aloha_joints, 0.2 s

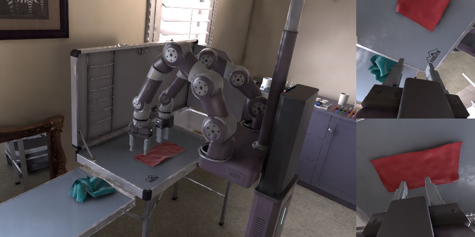R joints -24 45 11 93 -1 31 -153, 458 -17 873, 0 -1 -100, 4 100 -1, 45. L joints 4 27 18 110 1 25 -79, 414 213 910, 0 -1 -100, -96 -27 1, 56. Torso joints 713. Base. Camera -389 1166 1580, 51 -78 -37, -81 -58 11
[0.072, 0.468, 0.317, 1.923, 0.016, 0.437, -1.385, 0.60, -0.413, 0.782, 0.184, 1.630, -0.013, 0.549, -2.675, 0.48, 0.713, 0.000, 0.000, 0.000]

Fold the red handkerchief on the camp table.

[0.072, 0.469, 0.316, 1.922, 0.016, 0.437, -1.385, 0.60, -0.414, 0.822, 0.197, 1.609, 0.002, 0.516, -2.695, 0.48, 0.713, 0.000, 0.000, 0.000]
